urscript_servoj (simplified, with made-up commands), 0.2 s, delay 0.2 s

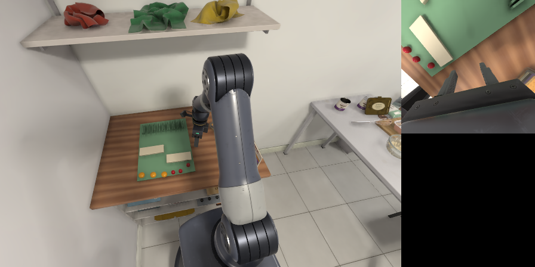R joints 2 48 85 9 50 -74, 526 9 64, -5 12 -99, 91 -39 -9, 56. Torso joints 510. Base. Head -16 50. Camera 16 133 741, 62 -17 -77, -27 -96 0
servoj([0.0366, 0.8449, 1.4846, 0.1537, 0.8695, -1.2998])
rq_move(126)
set_torso([0.510])
set_base([0.000, 0.000, 0.0000])
set_head([-0.2709, 0.8713])

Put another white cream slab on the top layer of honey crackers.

servoj([-0.2360, 0.8052, 1.6246, 0.0101, 0.7091, -1.2128])
set_base([0.000, 0.000, -0.0001])
set_head([-0.2696, 0.8713])
